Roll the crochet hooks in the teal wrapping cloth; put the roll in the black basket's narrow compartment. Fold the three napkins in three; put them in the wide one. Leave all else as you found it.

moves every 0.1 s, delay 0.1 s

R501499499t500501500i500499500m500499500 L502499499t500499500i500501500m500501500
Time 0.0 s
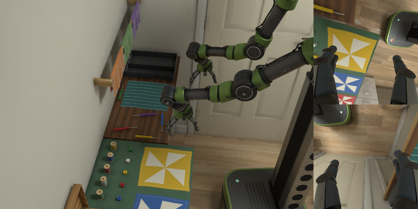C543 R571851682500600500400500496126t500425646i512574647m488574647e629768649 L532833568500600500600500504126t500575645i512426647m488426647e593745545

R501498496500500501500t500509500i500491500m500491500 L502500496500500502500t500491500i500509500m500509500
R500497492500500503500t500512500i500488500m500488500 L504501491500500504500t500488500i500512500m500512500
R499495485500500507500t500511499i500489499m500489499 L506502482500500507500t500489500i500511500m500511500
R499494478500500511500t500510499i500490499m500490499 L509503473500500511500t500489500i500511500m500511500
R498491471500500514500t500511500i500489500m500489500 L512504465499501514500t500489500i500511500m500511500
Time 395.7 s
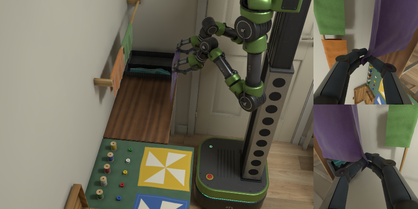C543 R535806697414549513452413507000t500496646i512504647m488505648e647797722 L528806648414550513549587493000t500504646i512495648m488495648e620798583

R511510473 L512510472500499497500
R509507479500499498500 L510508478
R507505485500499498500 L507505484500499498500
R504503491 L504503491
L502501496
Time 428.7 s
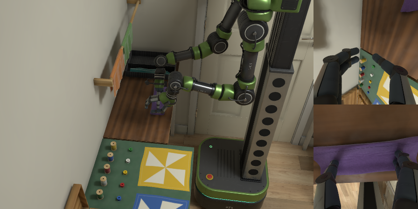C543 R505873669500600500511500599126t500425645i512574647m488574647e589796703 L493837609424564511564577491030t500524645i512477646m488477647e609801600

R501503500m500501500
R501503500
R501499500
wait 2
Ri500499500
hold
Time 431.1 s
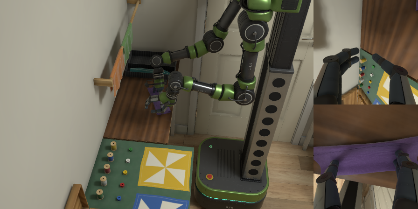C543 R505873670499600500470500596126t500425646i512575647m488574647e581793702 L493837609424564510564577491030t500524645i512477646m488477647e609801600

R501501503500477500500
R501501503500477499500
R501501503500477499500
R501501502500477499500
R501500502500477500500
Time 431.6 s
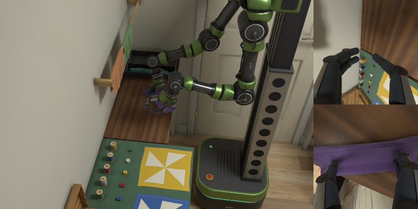C543 R504873671499600500442500581126t500425645i512574647m488574647e574789701 L493837609424564510564577491030t500524645i512477646m488477647e609801600

R501501502500477500500m500499500
R501501503500477500500
R501501503500477500500
R501501503500477500500
R501500503500477500500
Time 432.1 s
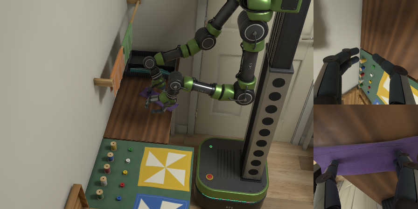C543 R504873672499600499420500559126t500425645i512574647m488574647e569786699 L493837609424564510564577491030t500524645i512477646m488477647e609801600

R501501503500477500500
R501501503501477500500i500500501
R501501503501478500500
R501501503501479500500
R501500502500481500500
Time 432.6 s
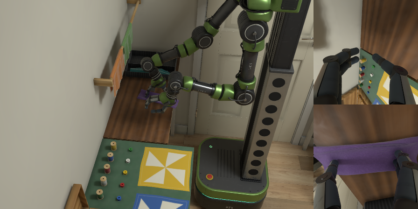C543 R504873673499600499405499532126t500425645i512574647m488574647e565783697 L493837609424564511564577491030t500524645i512477646m488477647e609801600

R502500502500485500500i500500499
R502501501500489500500
R502501501501493500500
hold
hold
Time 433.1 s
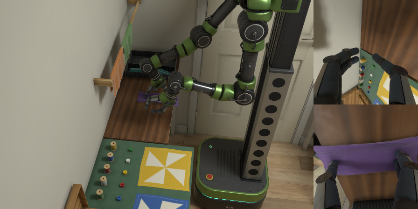C543 R504873673500600499401500515126t500425645i512574646m488574647e563781695 L493837609424564511564577491030t500524645i512477646m488477647e609801600

R501501501500499500500
hold
Rm500501500
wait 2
Ri500500501
R501498501t500508500i500491500m500492500
R502495501500500501500t500512500i500487500m500488500
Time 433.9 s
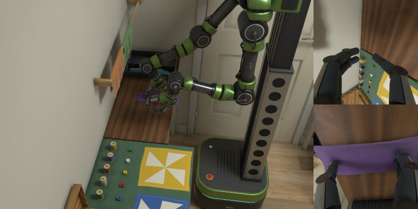C543 R504873673500600499401500514126t500425645i512574647m488574647e563781695 L493837609424564511564577491030t500524645i512477646m488477647e609801600

R503490501501500502500t500512500m500489500
R505484500501500504500t500511500i500489500m500490500
R507480499502500507500t500511500i500488500m500489500
R512481499502500510500t500511500i500488500m500489500
R515483498502500512500t500511500i500489500m500489500
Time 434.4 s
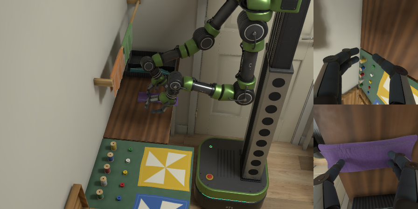C543 R505868673494600501401494514093t500444646i512554647m488555647e573788697 L493837609424564511564577491030t500524645i512477646m488477647e609801600

R518486498502500514500t500511500i500488500m500489500
R520489498502500515500t500511500i500488500m500489500
R521491498502500516500t500511500i500488500m500489500
R521492498502500516500t500512500i500489500m500489500
R521492498502500516500t500505500i500495500m500490500
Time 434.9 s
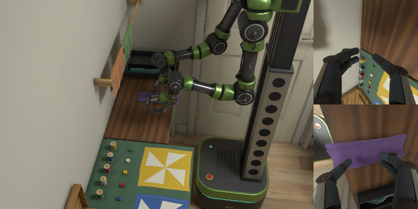C543 R512863672474597504404474513059t500461646i512537647m488539647e593797700 L493837609424564511564577491030t500524645i512477646m488477647e609801600

R521492498502500516500t500505500i500496500m500495500
R521493498502500516500t500503499m500498499
R521496498502500516500t500509498i500493499m500495499
R522500497502500516500t500502500i500498500m500498500
R523504497502500516500
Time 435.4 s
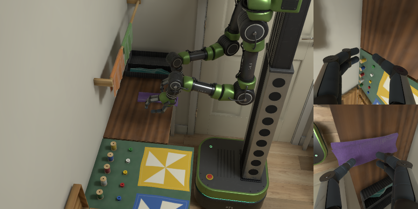C543 R519861671454588507413453512042t500471645i512529646m488530646e610801705 L493837609424564511564577491030t500524645i512477646m488477647e609801600

R524508497502500517500t500497501i500502500
R524510498502500517500
R525512498501499516500
R525512497501499516500
R525513497501499516500
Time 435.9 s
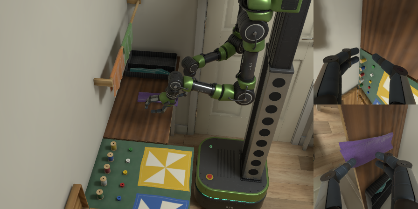C543 R528864670435575509425434510044t500468646i512530646m488530647e625801713 L493837609424564511564577491030t500524645i512477646m488477647e609801600

R524514497502500516500
R521517498502500515500
R516521498501500514500
R510524499501499511500
R503525500501499509500
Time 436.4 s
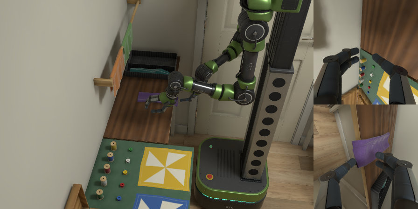C543 R536871669420559512441420508045t500468646i512531646m488530647e631800720 L493837609424564510564577491030t500524645i512477646m488477647e609801600

R493522501501499507500
R486517502
R480510503500500502500
R480504503
R483500502
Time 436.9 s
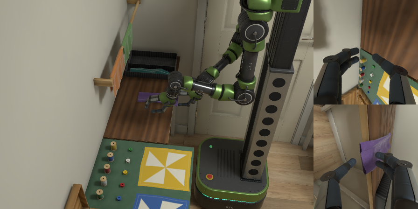C543 R531878669416553512447415507045t500468646i512530646m488530647e628801717 L493837609424564510564577491030t500524645i512477646m488477647e609801600

R489499502
R494499501
hold
hold
hold
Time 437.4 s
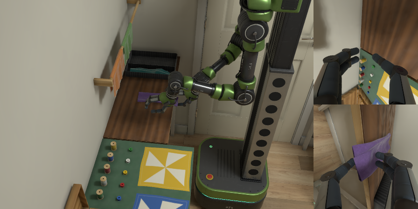C543 R527878670416553512447415507045t500468646i512530646m488530647e627801716 L493837609424564510564577491030t500524645i512477646m488477647e609801600

R499498501
R497497501
R497495500
R499494500
R501492500
R503491500
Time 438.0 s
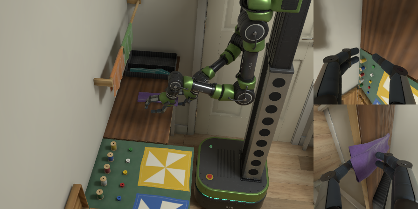C543 R526877670416553512447415507045t500468646i512530646m488530647e627801716 L493837609424564510564577491030t500524645i512477646m488477647e609801600

R503490500
R503489500
R502489500
R502490500
R502493500
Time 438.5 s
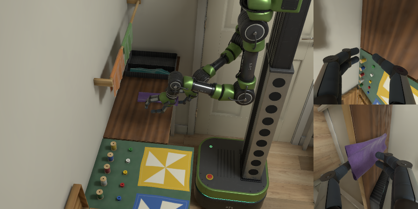C543 R527873670416553512447415507045t500468646i512530646m488530647e628801717 L493837609424564510564577491030t500524645i512477646m488477647e609801600

hold
hold
hold
R502500500t500505500i500496500m500495500
R503501500i500495500
R503502500t500506500m500495500
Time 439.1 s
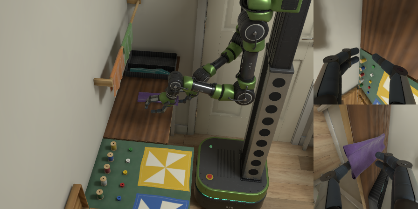C543 R527871670416553512447415507041t500470646i512529646m488528647e629801717 L493837609424564510564577491030t500524645i512477646m488477647e609801600

R503503500t500506500i500495500m500495500
R504503500t500506500i500496500m500495500
R504503499t500506500i500496500m500495500
R504502499t500506500i500496500m500495500
R503502500t500506500i500496500m500495500
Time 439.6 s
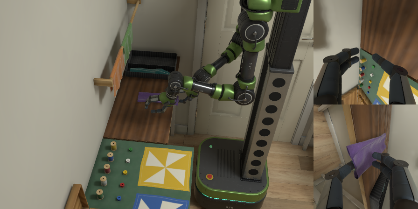C543 R529873670416553512447415507025t500479646i512522646m488521647e629801717 L493837609424564510564577491030t500524645i512477646m488477647e609801600

R503502500t500506500i500496500m500495500
R504502500t500506500i500496500m500495500
R504502500t500506500i500496500m500495500
R504502500t500506500i500496501m500494500
R503502500t500506500i500496501m500494500
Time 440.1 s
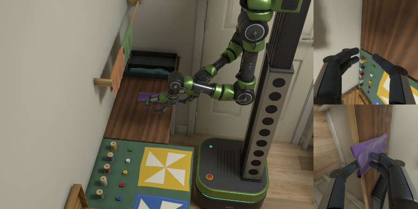C543 R530874670416553512447415507010t500488646i512517646m488514647e629801718 L493837609424564510564577491030t500524645i512477646m488477647e609801600

R503502500t500506500i500495500m500494500
R503502499t500506500i500494500m500494500
R503502499t500506499i500494499m500494499
Ri500494499m500493499
R502501500t500503499i500493499m500497499
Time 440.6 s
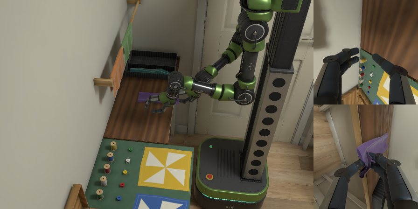C543 R531875669416553512447415507000t500493647i512511647m488509648e629801718 L493837609424564510564577491030t500524645i512477646m488477647e609801600

hold
Ri500493499
Rt500505498i500496498m500495498
Rt500510496i500493497m500491497
Rt500515493i500489495m500488495
Rt500518491i500487494m500486494
Rt500517491
hold
R500498500
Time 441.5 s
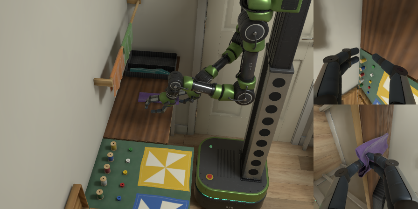C543 R531875669416553512447415507000t500493647i512509647m488509648e629801718 L493837609424564510564577491030t500524645i512477646m488477647e609801600

R499494501
R497487501500500499500
R495479501499500498500
R491472501t500514493i500490496m500488495
R487469502
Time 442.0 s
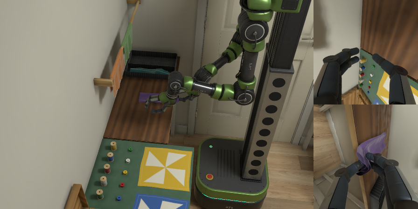C543 R529870670417555511446416507000t500494646i512508647m488508648e630801718 L493837609424564510564577491030t500524645i512477646m488477647e609801600

R485466503500500499500i500489496
R483465503500501499500t500515492i500488495m500487494
R482465503t500516492
R481466504500500499500
R480466505500500499500
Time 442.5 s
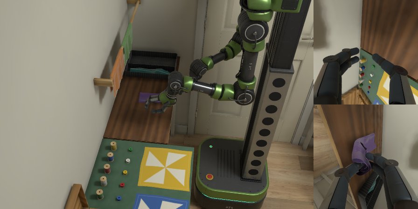C543 R522856671418556511445417508000t500494646i512508647m488507647e628801716 L493837609424564511564577491030t500524645i512477646m488477647e609801600

R480466505
R479466504
R479467504
R479467505
R479467506
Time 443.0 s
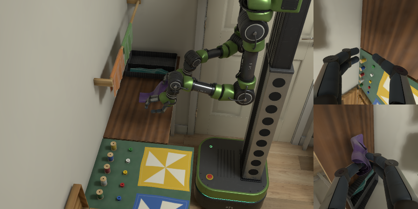C543 R513842673418557511444418508000t500494646i512508647m488507647e623801712 L493837609424564510564577491030t500524645i512477646m488477647e609801600

R479467506
R479468507
R480468508
R480468509
R480468510
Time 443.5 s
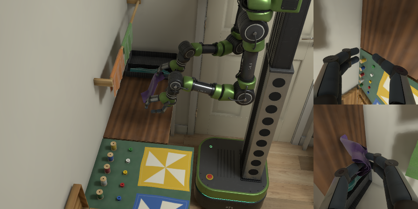C543 R504829676418557511444418508000t500494646i512508647m488507647e616801708 L493837609424564511564577491030t500524645i512477646m488477647e609801600

R481468512501501502500
R481468513
R482468514501500502500
R482469515500500502500
R483472517500500502500
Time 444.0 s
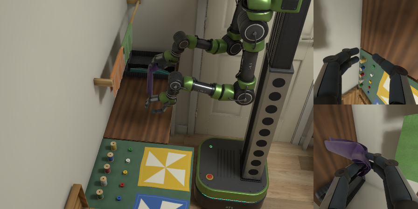C543 R496817681417555511446416507000t500494646i512508647m488507647e609801705 L493837609424564511564577491030t500524645i512477646m488477647e609801600

R485475519
R487477522500500502500
R490480525501500502500
R492484528501500502500
R494487531
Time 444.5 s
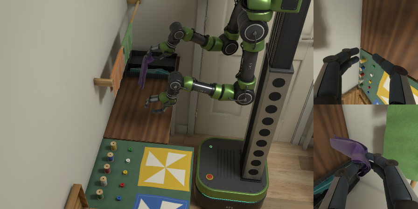C543 R491808690416553511448415507000t500494646i512508647m488507647e604800705 L493837609424564511564577491030t500524645i512477646m488477647e609801600

R496490534500501502500
R498493536500501502500
R500495538500501502500
R500495539500500502500
R501496539501500502500
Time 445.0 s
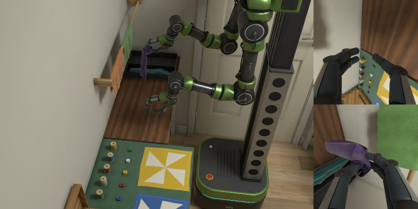C543 R489805705415551512450414507000t500495646i512508647m488507647e605800708 L493837609424564511564577491030t500524645i512477646m488477647e609801600

R501497539501500502500
R501497539
R500497539500500502500
R500496540
R500497539500501502500
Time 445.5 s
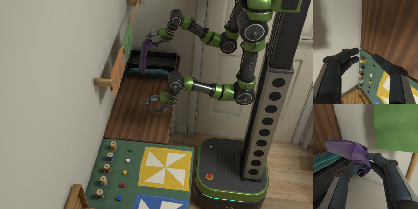C543 R489804721414549512452413507000t500495646i512508647m488507647e606800711 L493837609424564511564577491030t500524645i512477646m488477647e609801600

R499497539501501502500
R497498538
R495498538501500502500
R493499538
R492499538500500502500
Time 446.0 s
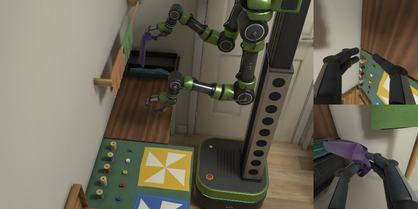C543 R487803737412547512454412506000t500495646i512508647m488507647e603800714 L493837609424564511564577491030t500524645i512477646m488477647e609801600

R490499537
R489500537500501502500
R488500536
R487501536501500502500
R486502535501500502500
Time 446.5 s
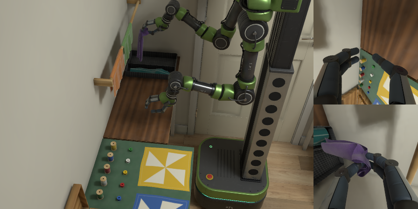C543 R482803752411545512456411506000t500495646i512508647m488507647e597798718 L493837609424564510564577491030t500524645i512477646m488477647e609801600

R484503533
R483504531500500502500
R483505530
R483506526
R483508519500501501500
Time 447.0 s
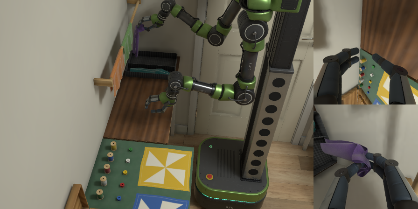C543 R475805765410543512458410506000t500495646i512508647m488507647e591796724 L493837609424564510564577491030t500524645i512477646m488477647e609801600

R484509512
R487509506
R491506503
hold
R499501500
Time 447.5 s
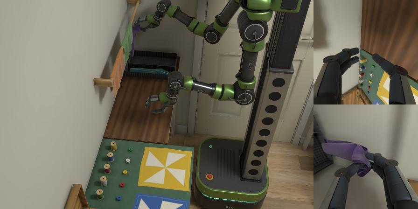C543 R470809768410542513458409506000t500495646i512508647m488507647e587794726 L493837609424564510564577491030t500524645i512477646m488477647e609801600

hold
hold
hold
hold
hold
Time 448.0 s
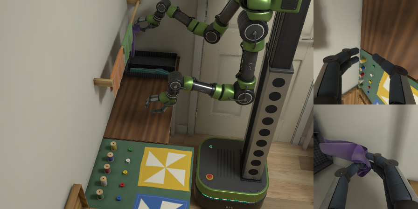C543 R470809768410542513458409506000t500495646i512508647m488507647e587794726 L493837609424564510564577491030t500524645i512477646m488477647e609801600

R501498499500499500500
hold
hold
hold
hold
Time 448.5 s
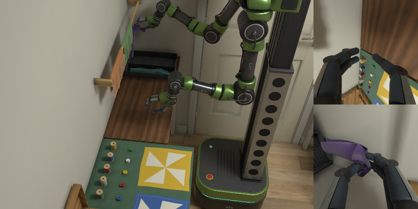C543 R470809768410542512458409506000t500495646i512508647m488507647e587794726 L493837609424564510564577491030t500524645i512477646m488477647e609801600

hold
hold
hold
hold
hold
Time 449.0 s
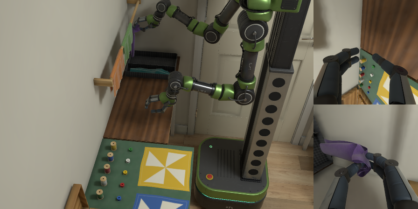C543 R470809768410542512458409506000t500495646i512508647m488507647e587794726 L493837609424564510564577491030t500524645i512477646m488477647e609801600

hold
hold
hold
hold
hold
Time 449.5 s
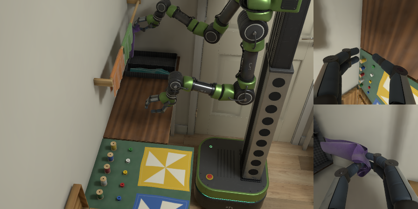C543 R470809768410542512458409506000t500495646i512508647m488507647e587794726 L493837609424564510564577491030t500524645i512477646m488477647e609801600

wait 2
R503501499
R505504499500500499500
R508509498500500497500
R509513498500500496500
R509518498500500495500
